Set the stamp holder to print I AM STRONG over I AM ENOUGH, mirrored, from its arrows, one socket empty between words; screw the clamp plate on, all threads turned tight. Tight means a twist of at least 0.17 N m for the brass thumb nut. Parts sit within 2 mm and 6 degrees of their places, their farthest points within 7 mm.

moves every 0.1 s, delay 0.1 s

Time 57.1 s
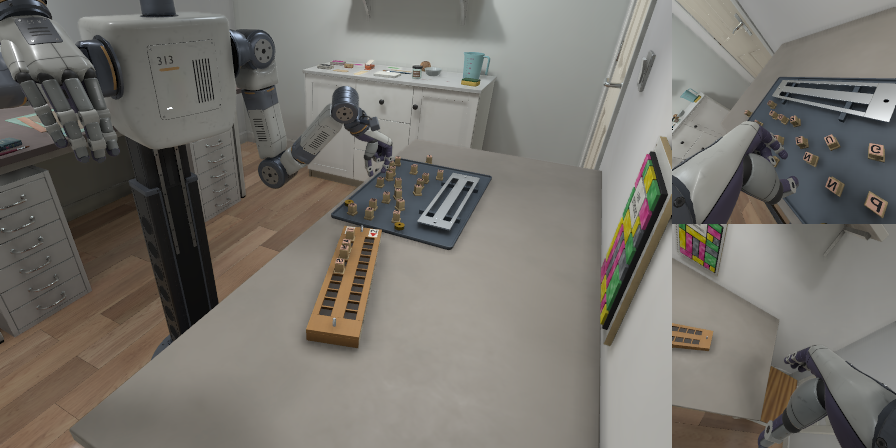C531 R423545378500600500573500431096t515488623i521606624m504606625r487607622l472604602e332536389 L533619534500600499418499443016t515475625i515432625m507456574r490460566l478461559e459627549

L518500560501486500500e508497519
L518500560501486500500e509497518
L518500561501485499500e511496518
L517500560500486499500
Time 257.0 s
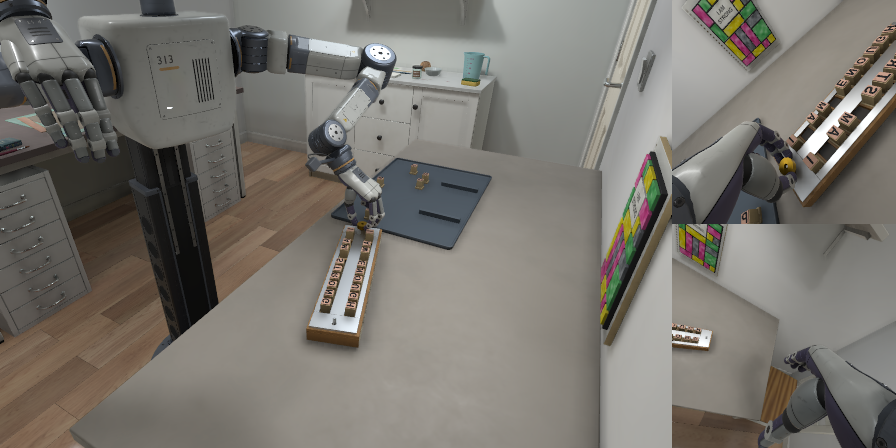C531 R423545378500600500573500431096t515488623i521606624m504606625r487607622l472604602e332536389 L518632475500600500412500547020t516470624i524436625m506435625r490458557l478458551e529554558

L500499500500479500500t500504500i500496500m500496500
L500500500500462500500e500512465
L500501499500448500500t500501500i500500499m500501500r500501501l500501501
L500500498501441500500t499501500i500501500m500501500r499500503l500502504e494522453
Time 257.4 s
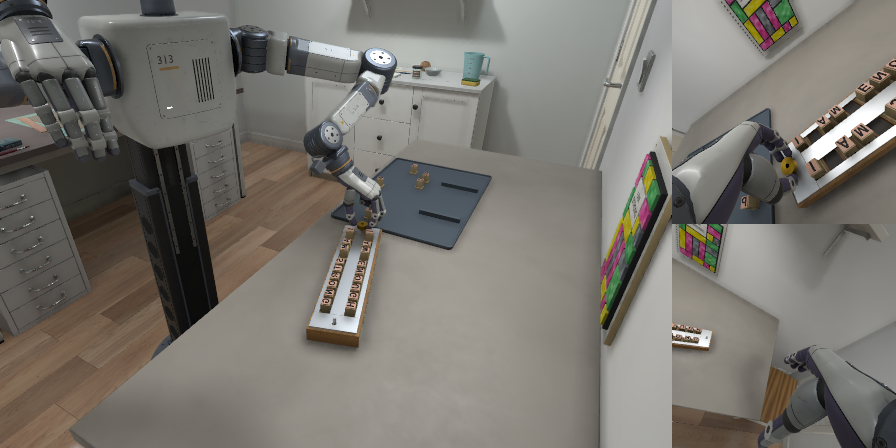C531 R423545378500600500573500431096t515488623i521606624m504606625r487607622l472604602e332536389 L518632475500600499400500508027t516474624i524432625m506431625r491459557l478458551e529560545

L499500499501444500500t499496500i500503500m500505500r499501509l500502508
L499500499501464500500m500505500
Li500504500m500502500
L500500501500512500500t500497500i500499500m500500499
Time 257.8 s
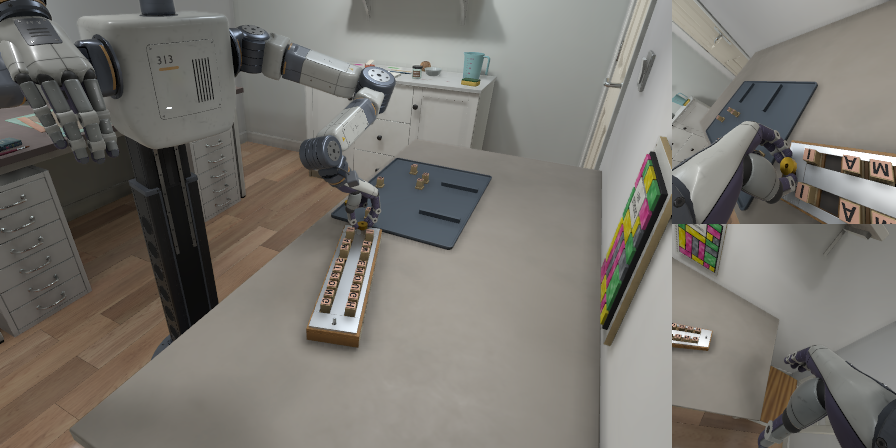C531 R423545378500600500573500431096t515488623i521606624m504606625r487607622l472604602e332536389 L518632474500600500416500446021t515471624i524435625m506434626r490460565l478461559e526566535

L500500501500531500500i499500500m500503499l501500500e506485516
L500500501500546500500t501492498i499503499m500506498r500500498l501500498
L500500501500554500500t500488497i499506499m500507498r500500497e507478540
L500500501500554500500t500487496m500507498r500500497l501500497
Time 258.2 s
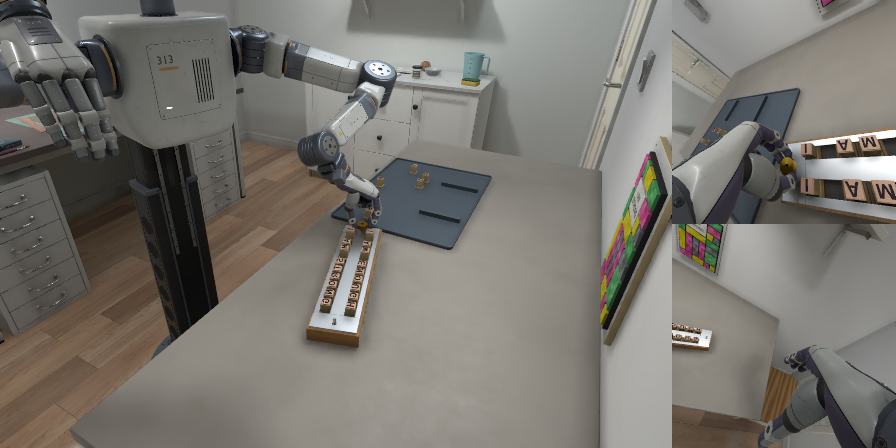C531 R423545378500600500573500431096t515488623i521606624m504606625r487607622l472604602e332536389 L518632474500600500400500493019t516470624i523435625m506435625r490460565l479461558e529559546

L500499501499547500500t499491497i500503499m500505498
L500499501499529500500t500497499i500501499m500502499r500500501l500500501e499489528
Lt500502500i500498500m500499500r500500502
L500500499500493500500t499504500i500497500m500497500
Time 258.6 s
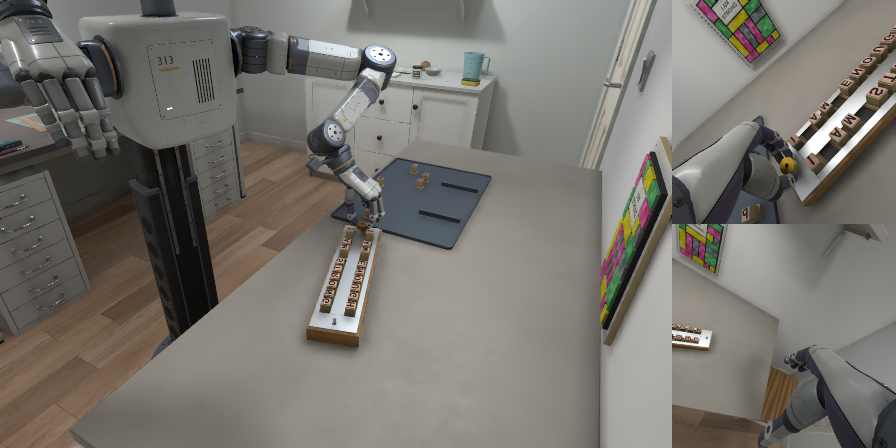C531 R423545378500600500573500431096t515488623i521606624m504606625r487607622l472604602e332536389 L518632475500600500411500546020t517470624i524435625m506435625r490460564l479461557e529554557

L500500499500479500500t499504500i500496500m500496500
L500500499500462500500e500513466
L501500499500448500500i500501500m500499500
L500500499500441500500t499501500i500501500r500500501l500500501e494521454
